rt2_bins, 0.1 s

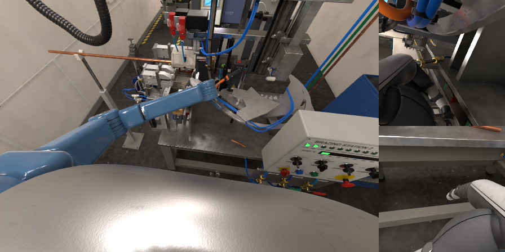R 376 -45 525, 15 40 -91, 86 -51 -8, 136, tips 86 -28 159, 33 175 164, 6 212 151, -14 54 83, -30 53 77. L 774 110 934, 8 56 -83, -99 14 0, 9, tips 21 -45 176, 22 -87 178, 10 -62 90, -14 -59 80, -31 -59 73. Camera 127 11 1601, 56 9 -82, 15 -99 0

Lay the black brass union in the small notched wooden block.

0 128 128 128 128 128 128 0 128 128 128 128 128 128 128 128 128 128 128 128 128 128 128 125 127 132 126 126 131 255 128 128 128 128 128 128 128 127 127 128 128 128 128 128 128
